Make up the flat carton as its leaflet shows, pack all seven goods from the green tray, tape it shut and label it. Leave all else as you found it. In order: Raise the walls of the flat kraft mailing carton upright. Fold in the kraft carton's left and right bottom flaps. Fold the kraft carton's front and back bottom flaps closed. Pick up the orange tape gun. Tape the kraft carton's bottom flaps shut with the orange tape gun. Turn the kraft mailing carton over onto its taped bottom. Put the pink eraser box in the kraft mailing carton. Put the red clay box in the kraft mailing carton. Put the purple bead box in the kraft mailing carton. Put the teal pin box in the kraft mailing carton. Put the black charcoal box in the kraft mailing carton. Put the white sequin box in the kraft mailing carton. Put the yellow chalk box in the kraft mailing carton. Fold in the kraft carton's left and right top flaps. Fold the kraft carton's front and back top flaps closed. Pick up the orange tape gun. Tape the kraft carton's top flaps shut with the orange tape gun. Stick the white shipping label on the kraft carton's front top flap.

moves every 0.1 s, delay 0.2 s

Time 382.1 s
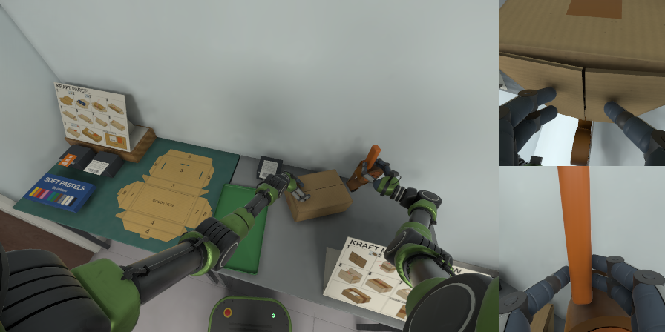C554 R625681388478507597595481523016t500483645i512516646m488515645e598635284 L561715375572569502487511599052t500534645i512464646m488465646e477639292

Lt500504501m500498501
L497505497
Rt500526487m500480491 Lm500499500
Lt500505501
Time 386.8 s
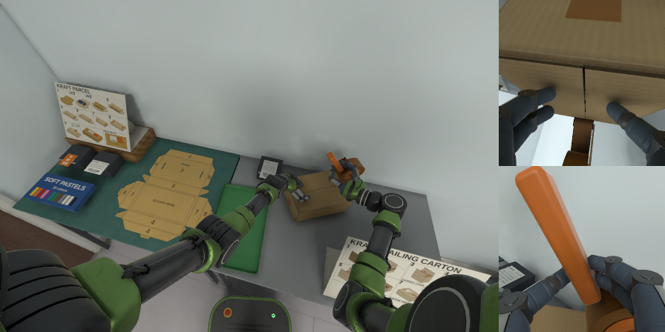C554 R587673379479510597591466524017t500483645i512514645m488520646e566655258 L561716375572569502487510599057t500536645i512463646m488461646e478638294

R474503495 Lt500511501i500491501
R473503494500500499500 L494502496t500511501i500491501
R472503493 L486496496t500512500i500492500
R467502492500500500500 L477487501499499503500t500512500i500497500
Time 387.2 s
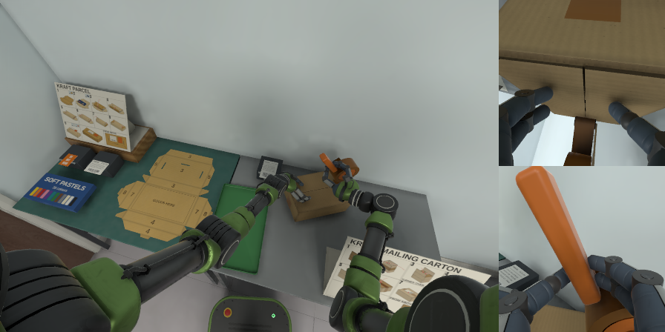C554 R579674378479511597590462523017t500483645i512514645m488520646e562656253 L561716375572569502488510599065t500539645i512457647m488457646e478638293

R461502491500500500500i500483493m500471487 L470478510499499505500t500509500i500502500
R454501489 L467468524500498509500t500501500
R452501487500500500500 L465464538501497513500t500495500i500503500
R451502487500500500500 L465462550502496517500t500494500
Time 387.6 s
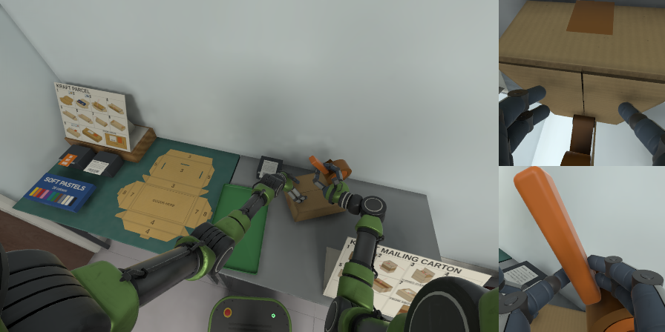C554 R569675375480511597589460523017t500483645i512514645m488520646e557657246 L554713376570572502487510599080t500552646i512453647m488457646e472642289

R452503487500500500500 L465462558502495520500t500495500
R452504488500499499500 L467464559502495520500i500501500
R452504488501499499500 L468465557502495520500
R452504488501499499500 L475472544502496516500
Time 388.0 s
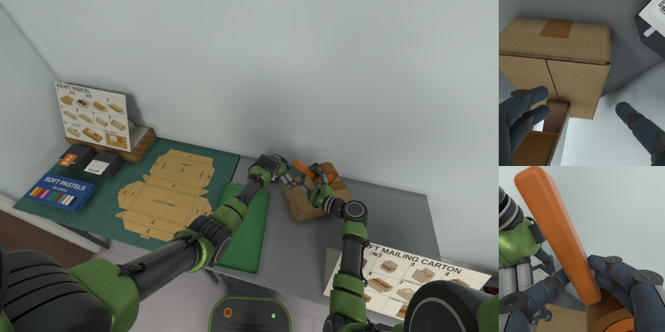C554 R556675372480511597588459522017t500483645i512514645m488520646e555657240 L544703390558581506482506598073t500546646i512455647m488457646e473638296

R451504487500500499500 L483481527
R451504487500500499500
R451504486500500499500
R452504487501499496500
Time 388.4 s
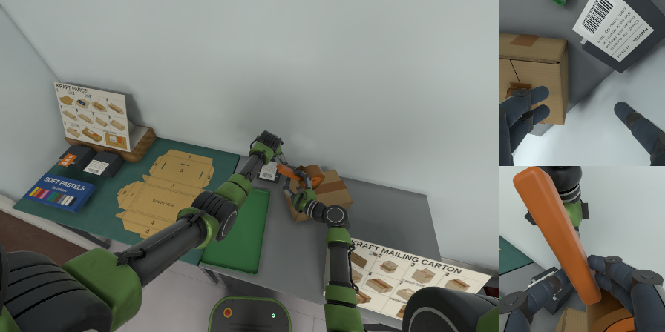C554 R540677368480510597587455522017t500483645i512514645m488520646e554656232 L535694405542590509477501597072t500545646i512456647m488457646e476628307

R454504488502499491500
R459504490504499480500
R466503491507500467500
R470503492510500457500
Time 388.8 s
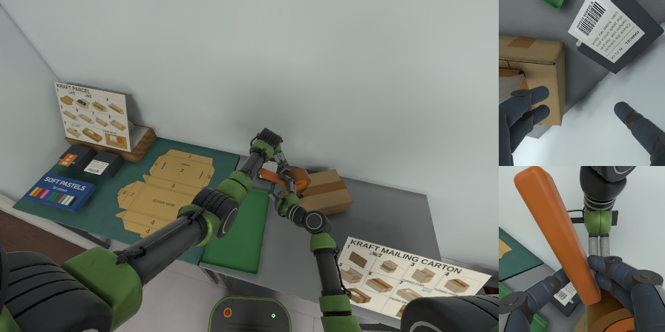C554 R524678364481510598583448521017t500483645i512514646m488520646e557656228 L534693406540591510477500597072t500545646i512456647m488457646e477627308

R466506491511500458500
R460513490510499463500
R457523489508499469500i500479490m500478489
R458530490507499472500
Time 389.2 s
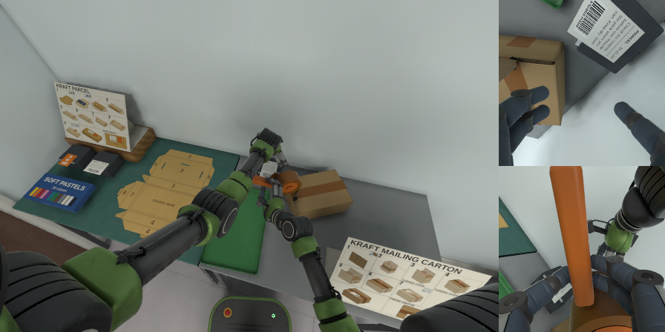C554 R515681362485509598557420516015t500483645i512516646m488515645e560656227 L534693406540591510477500597072t500545646i512456647m488457646e477627307

R463536491507500474500
R468538492507500476500
R476538493506500479500
R484533495504499482500
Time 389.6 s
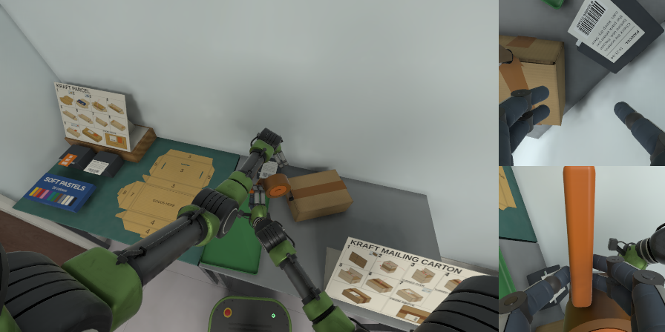C554 R501692359487505599526404508015t500483645i512516646m488514645e560656235 L534693406540591510477500597072t500545646i512456647m488457646e477627307

R491522497
R496511498501500493500
hold
hold
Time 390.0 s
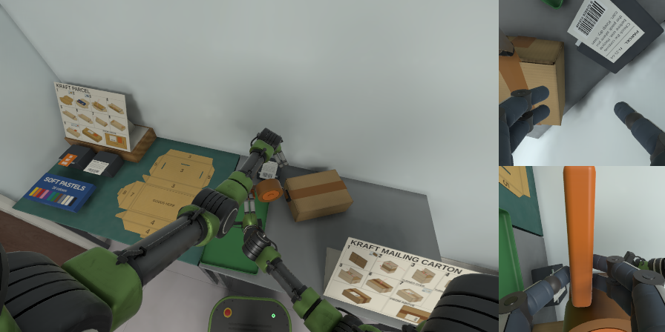C554 R496702357487503599509400504015t500483645i512516646m488514645e557657239 L535693406540591510477500597072t500545646i512456647m488457646e477627307

hold
L502499497t500499500m500501500
R499499499501500498500 L513500488500498500500t500495500i500505500m500504500
L528500477499495499500
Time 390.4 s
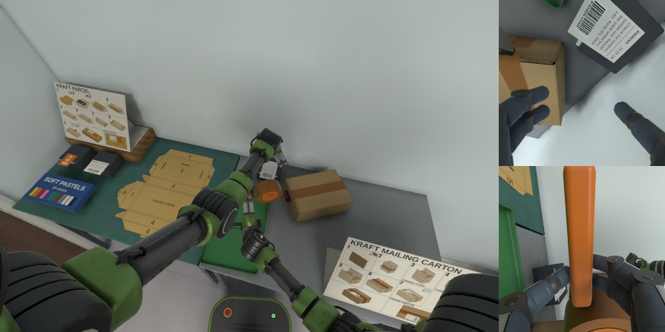C554 R496702357488503599508400504015t500483645i512516646m488514645e557657240 L535693406540591510477500597072t500545646i512456647m488457646e477627307

L541501466499493499500
R500498498 L549501460498491498500t500494500i500504500m500505500
L553503455499490497500t500499500i500501500m500501500
L555505452499490495500
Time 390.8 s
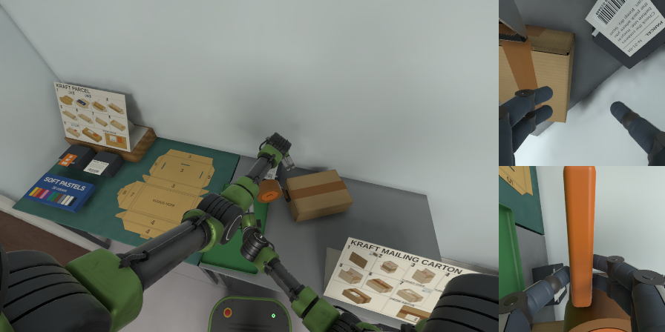C554 R496702357488502599507400503015t500483645i512516646m488514645e557657240 L544694399541591511472501596064t500541646i512460647m488460646e480629304

L553511448500489492500
L549517446501489489500
Ri500478490m500479490 L542524447502489487500
L535528451503490486500
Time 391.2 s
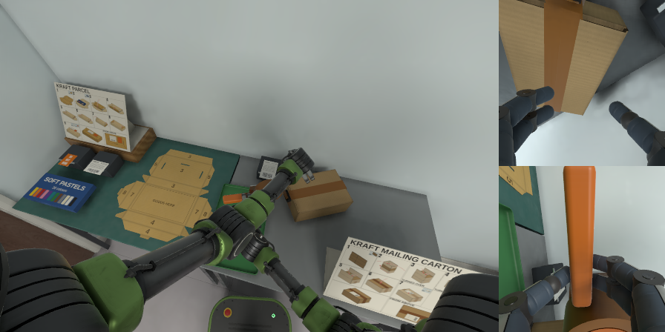C554 R495702357488502599507400503015t500483645i512516646m488514645e557657240 L563697382546588516459505591061t500540646i512461647m488461646e487632294

L526529460503492487500
L517528471502495490500
L509524483501497494500
L504520491
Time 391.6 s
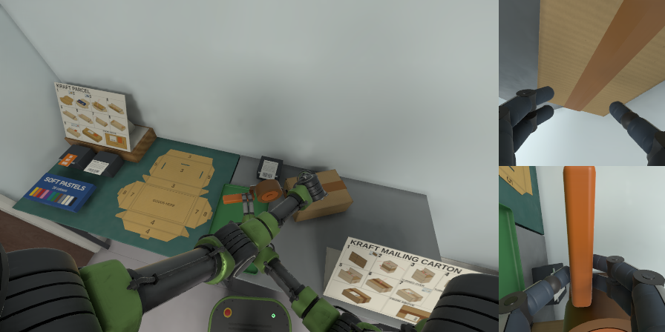C554 R495702357488502599507400503015t500483645i512516646m488514645e557657240 L573706369555580524452508587062t500540646i512461647m488461646e489637285

L501517496
L500516498
L499515499
L499514499
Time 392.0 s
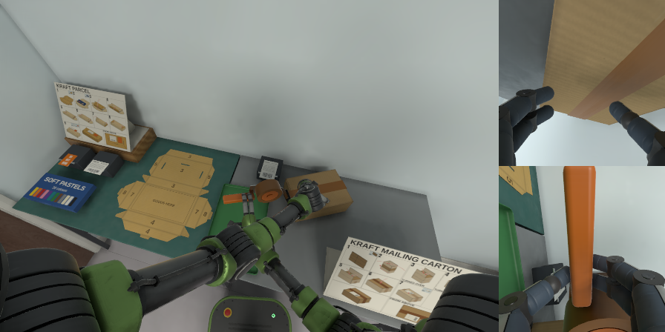C554 R495702357488502599507400503015t500483645i512516646m488514645e557657240 L575713367557579524451509586062t500540646i512461647m488461646e491635286

L499510498
hold
hold
hold
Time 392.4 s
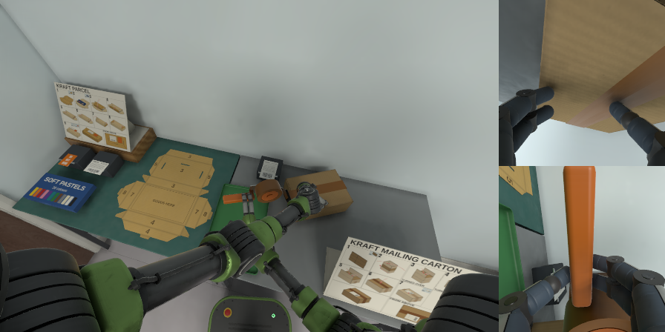C554 R495702357488502599507400503015t500483645i512516646m488514645e557657240 L575716367557578524451509587061t500540646i512461647m488461646e493633287

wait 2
L498502499
L498503499
L498504499
Rm500480491
L498504498
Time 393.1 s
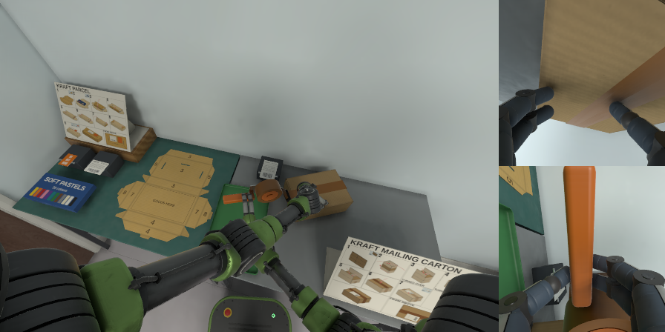C554 R496702358488502599507400503015t500483645i512516646m488514645e557657240 L575716368557578524451509587062t500540645i512461646m488461646e493632288

Lt500501500
hold
hold
R501504501501500500500 L498504498t500502500
R503509501502500501500
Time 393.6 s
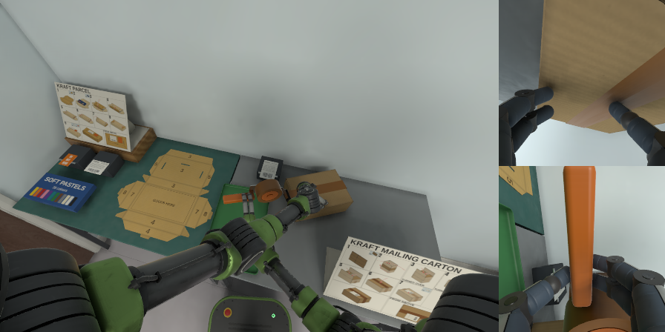C554 R496702358488502599507400503016t500483645i512516646m488515645e557657241 L575717368558578524451510587061t500539645i512461646m488461646e494632289

R504513502503500502500
R505513502503500501500 L498505498
R506512502503500499500 Li500501501
R507509501502500497500 L498504498i500501502
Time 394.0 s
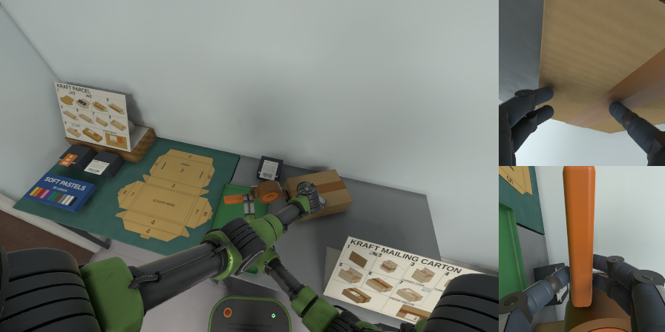C554 R497706359488500599510400501016t500483645i512516646m488515645e557657242 L575717368558578524451510587061t500539645i512461646m488461646e494632289

R507507501502500493500i500477489 Lt500503500
R505505501502500491500
R503505501503500490500
R503506500502501491500
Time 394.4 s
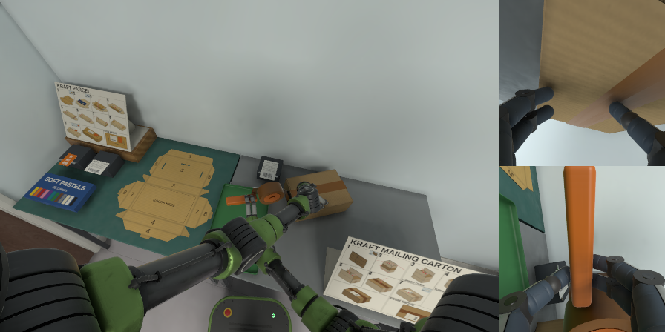C554 R499708359488498599507400499016t500483645i512516646m488514645e556657242 L575716368558578523451510587061t500539645i512461646m488461646e494632289

R503508500502501493500
R503511499
R503512499 Lt500503501
R502512500500500497500
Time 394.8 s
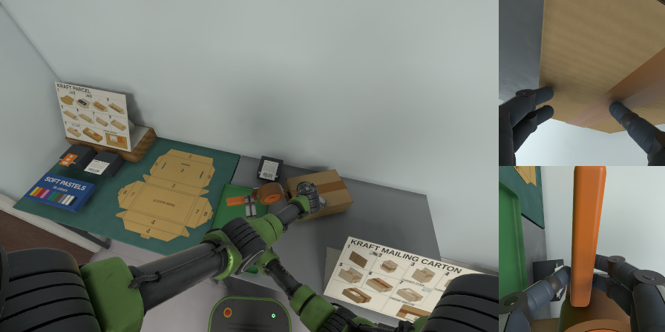C554 R499711359488497599499400497016t500483645i512517647m488514645e555657243 L576716368558578523451510587061t500539645i512461647m488461646e494632289

R502508500 Lt500504501
hold
Ri500475488m500482492
Lt500504500
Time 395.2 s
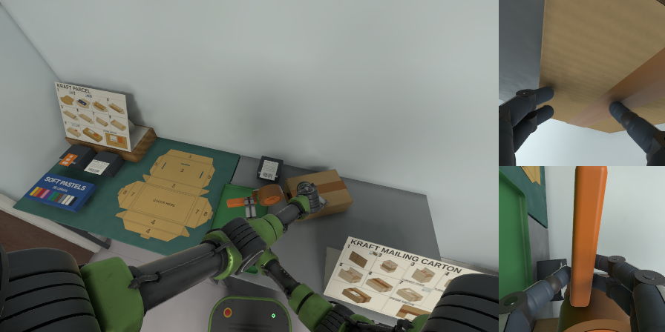C554 R499714359487497599498400497016t500483645i512517647m488514645e554657245 L576716368558578524451510587061t500540646i512461647m488461646e494632289

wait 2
R498496499500500499500 L498493499t500511499i500493500m500494500
R493492498 L499479498t500512499i500492500
R487487496500499501500 L500462499t500513499i500491500
R482482495500499502500 L502448498t500503500i500497500
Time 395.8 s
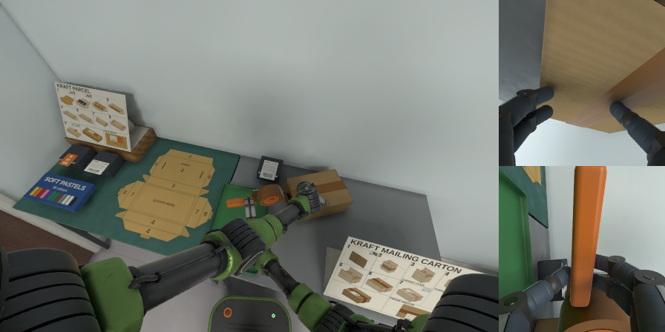C554 R498714359487498599499400497016t500483645i512517646m488514645e553657244 L575715368557579524451510586072t500546645i512457647m488458647e492634287

R479477493500499505500 L504441498t500497500
R478472493499500507500 L507437499t500495500i500501499
R479467494498500509500 L510435501t500496500
R481462496498500510500 L512434502
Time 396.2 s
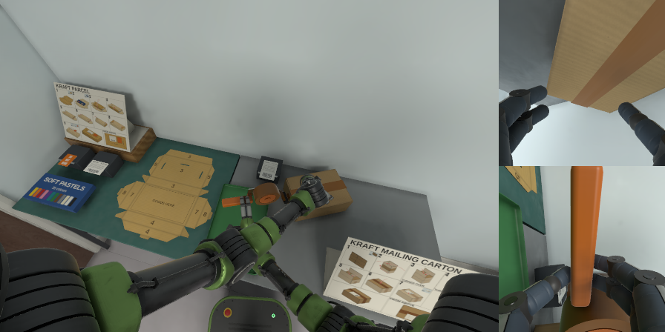C554 R492707357487498599504400498016t500483645i512517646m488514645e554657243 L576698368557579525450509586076t500548645i512454647m488456646e488638283

R486455497497500512500 L514433503
R490449497497500514500 L514435502
R492444497497499516500 L510452501
R493445497497499516500
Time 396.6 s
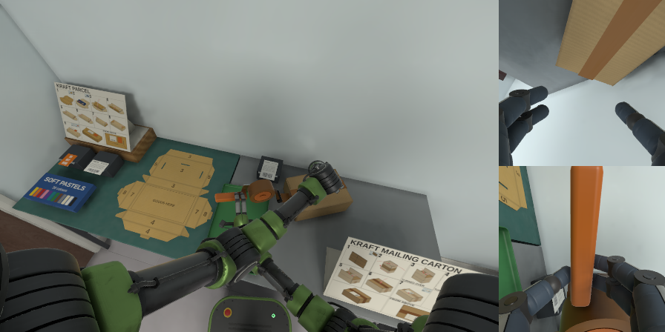C554 R487694356487500599518402502016t500483645i512517646m488514645e556657241 L580677369557579525451509586074t500546645i512455646m488456646e491636284

R495459498
R497477498500500506500
hold
L499499499
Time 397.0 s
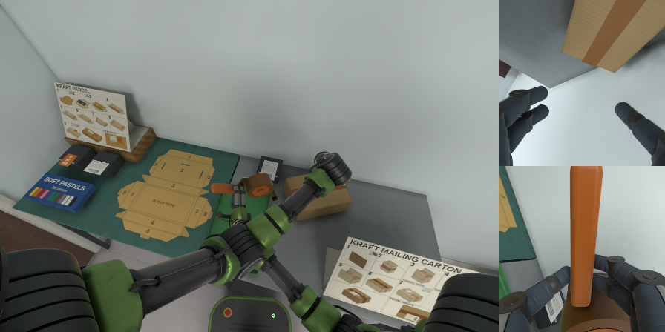C554 R486681356487501599532405506016t500483645i512517646m488514645e558657239 L582670369557579524451509586074t500546645i512455646m488456646e492634286

R499498499
hold
R505499500501500498500 L499492501t500491500i500509500m500509500
R516499502501499496500 L497479506t500487500i500513500m500512500
R526500504502499495500 L496466511t500488500m500512500
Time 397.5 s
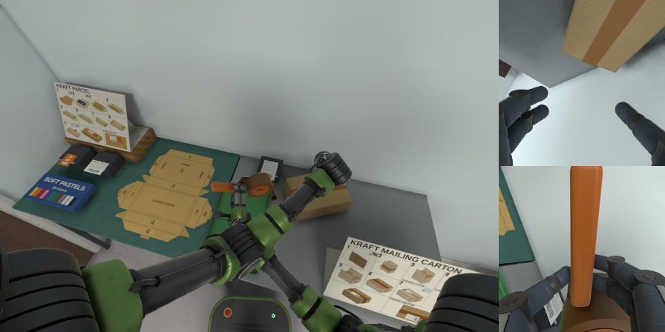C554 R486680356487501599533406505016t500483645i512517646m488514645e558657239 L582670369557579524451509587074t500546645i512455646m488456646e493634285

R534500505502498494500 L496458513t500489500i500511500m500511500
R538500505502499494500 L496456514t500493499i500505499m500506499
R541500505502499494500 L495455514t500498500i500502500m500502500
R543499506501500494500 L492456514500499500500t500495499i500504499m500504499
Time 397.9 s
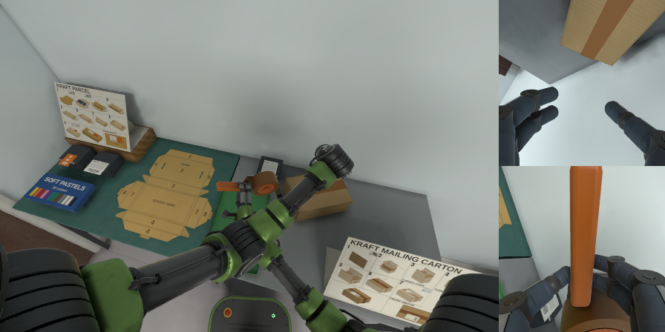C554 R492680357486500599530405504016t500483645i512517646m488514645e560656236 L581662372557579524451509587049t500533645i512467646m488468647e494632288

R546498506501501494500 L486459513500498501500t500486497i500511499m500511498
R549498507500501494500 L473464512500495503500t500498500i500501500m500501500
R551497507499502495500 L457472510499491506500t500503501i500499501m500498501
R553496507498502495500 L442482507499488507500
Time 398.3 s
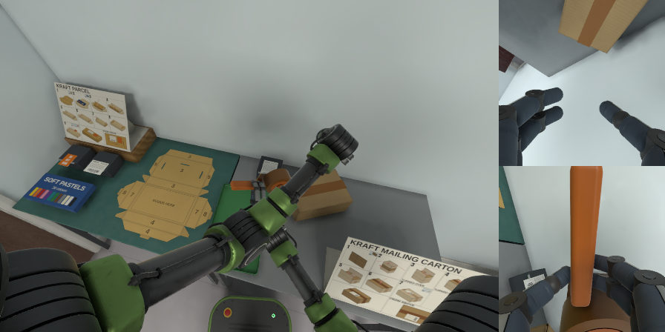C554 R508680360485500599524403504016t500483645i512517646m488514645e562656229 L578647377556579525450509586030t500523644i512475645m488476645e495628293

R554495507497502496500 L431492503500485508500
R555495507497502496500 L425502499501484508500
R556495507496502497500 L423509495503483507500
R557495506496502498500 L422516492504483507500
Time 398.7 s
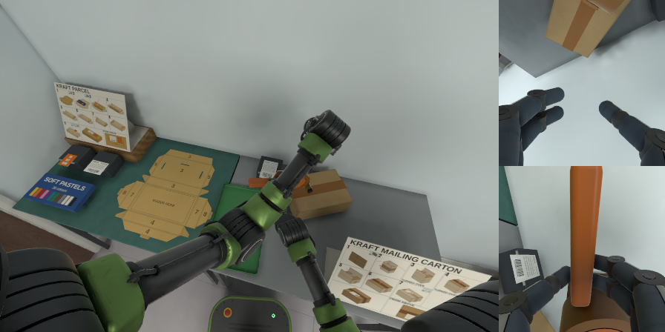C554 R523680362486503599521402506016t500483645i512517646m488514645e560655226 L563641380548582530440506580039t500528645i512472646m488472646e491630293

R558493506496502500500 L423521489506483506500
R559493505497502501500 L423525487507483505500
R559493504497502502500 L424527486508483505500
R559492503497501503500 L425529484508484505500
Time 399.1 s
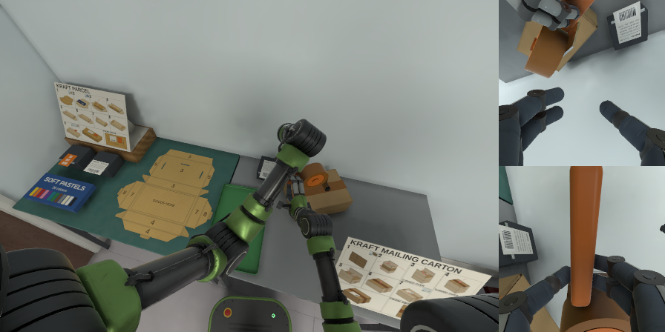C554 R542679365488508599520403510016t500483645i512517646m488514645e556655225 L539645378535584541426498568039t500529645i512472646m488472647e481640287

R559492502497501505500 L427530483508485504500
R560492501497501506500 L428532482508486504500
R560493500498501508500 L429533481509486504500
R560494498498500510500 L429534480509487505500
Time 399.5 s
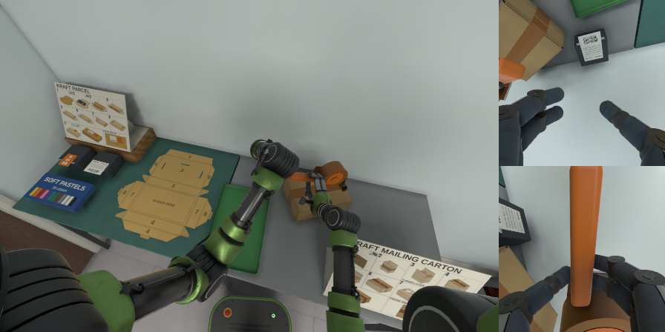C554 R561677367489512599525404514016t500483645i512517646m488514645e553656230 L515655374523581553416489553039t500529645i512472646m488472647e468649275

R560495496498500512500 L430534480509487505500
R560496495498499514500 L430534479509487505500
R559497494498499516500 L431534479509488505500
R559498493498499517500 L431534479509488505500
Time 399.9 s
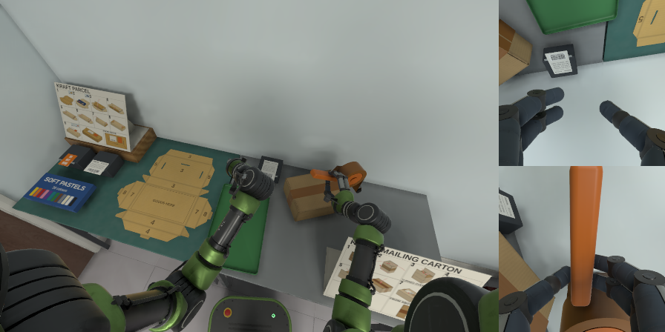C554 R583676367487513598538409517016t500483645i512517646m488514645e555657241 L489667368509576565409480537039t500529645i512472646m488472647e452656256

R558499492498499519500 L432534479509489505500
R557500492498499520500 L433533478508489505500
R555501491498499521500 L434533478508490505500
R552500491498500521500 L436532478508490505500
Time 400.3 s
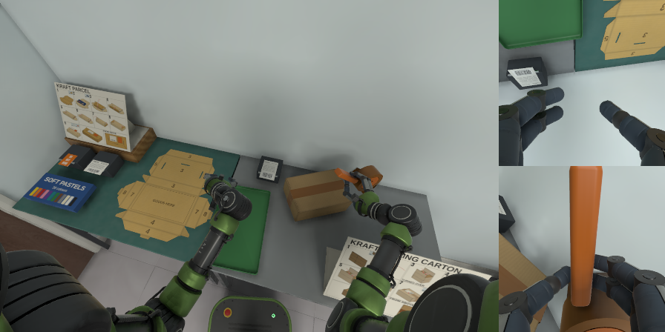C554 R600676365483513598553418520016t500483645i512517646m488514645e562656249 L470676363498570571407473524039t500529645i512472646m488472647e444657245

R549500490497500521500 L438531479508490505500
R546500490497500520500 L441529479507491504500
R541500491498500518500 L444528480506491504500
R536500492498500516500 L448525481506492504500
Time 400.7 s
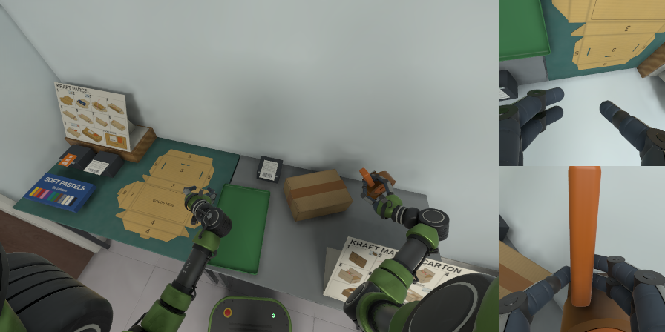C554 R617677363479511597571434523016t500483645i512517646m488514645e575653258 L449687356486563576407466511039t500529645i512472646m488472647e439655232

R531500492498500514500 L453523483505492504500
R528499493498500513500 L456521484505493503500
R526499493498500512500 L459520485504494503500
R520498494499500509500 L467516488503495502500
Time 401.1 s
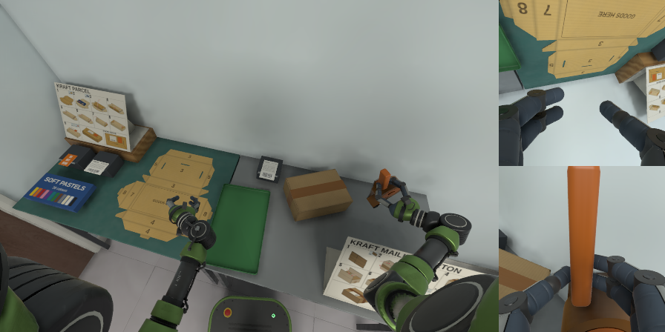C554 R631677361477510597584452525016t500483645i512517646m488514645e589648264 L430696350475557578408461499039t500529645i512472646m488472647e439654223

R512498496 L479510491
hold
R500498499500500500500
L498500499
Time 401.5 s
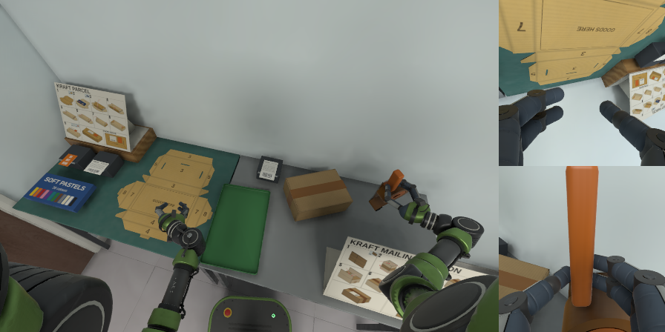C554 R637678359476509597588461526016t500483645i512517646m488514645e594645266 L421701347471554579409460494039t500529645i512472646m488472647e441653221

hold
R499498498500500500500i500475487m500482492
hold
R499496498 L499497499
R499489499e500491500 L499491499e500491501
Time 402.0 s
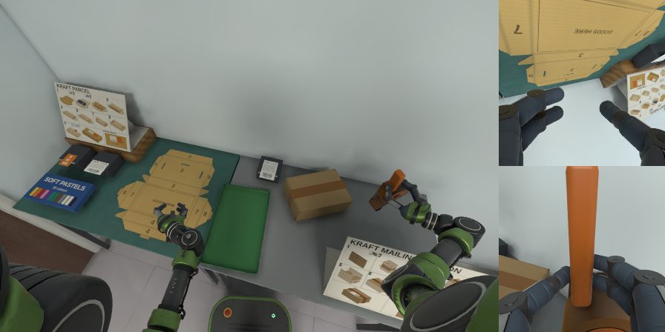C554 R637678359476509597589462526016t500483645i512516646m488514645e595644266 L420701346470554579409459493039t500529645i512472646m488472647e442653221

R498480499e500482500 L499482499e500482501
R498474499e500474501 L499476499e500475501
R498474499e500474500 L499475499e500475501
R499479499e500480500 L499481499e500481501
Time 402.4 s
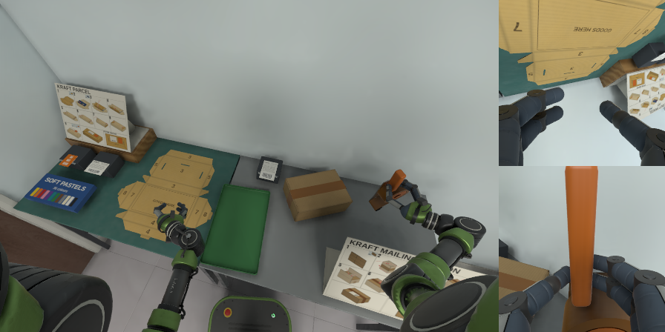C554 R637677359476509597589462526016t500483645i512516646m488514645e595644266 L420700346470554579409459493039t500529645i512472646m488472647e441653221

R499487499
hold
hold
hold
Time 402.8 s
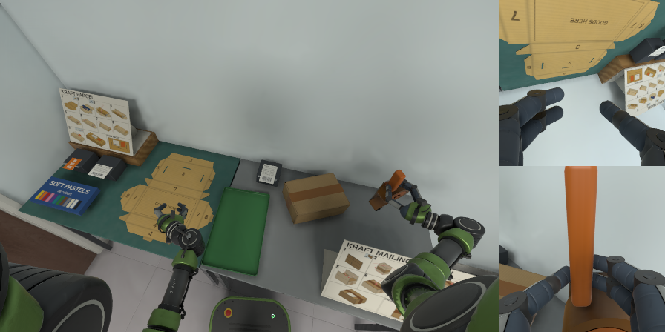C554 R638678359476509597589462526016t500483645i512516646m488514645e595644266 L420701346470554579409459493039t500529645i512472646m488472647e442653222

B500498500
B499492501
B498482503
B496472504
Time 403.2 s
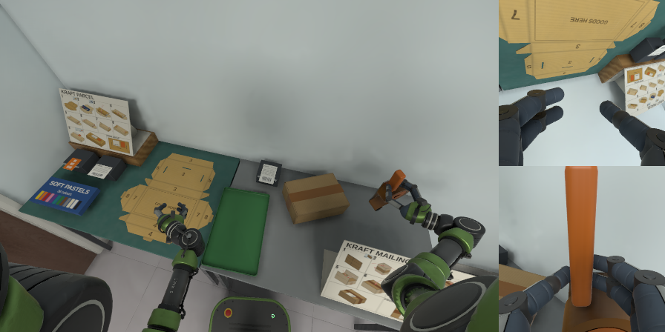C554 R638677359476509597589462526016t500483645i512516646m488514645e596644266 L421701346470554579409460493039t500529645i512472646m488472647e443653221

B495462505
B495454506
B494448508
L501499499 B493444508
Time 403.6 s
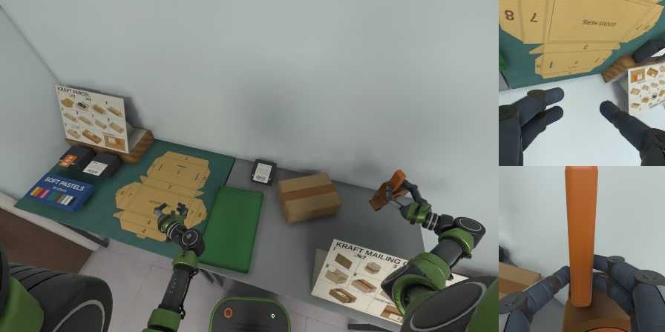C554 R638677359476509597589462526016t500483645i512516646m488514645e595644266 L421701346470554579409460493039t500529645i512472646m488472647e441653222

B493441508
B494440509
B493441509
B493443508
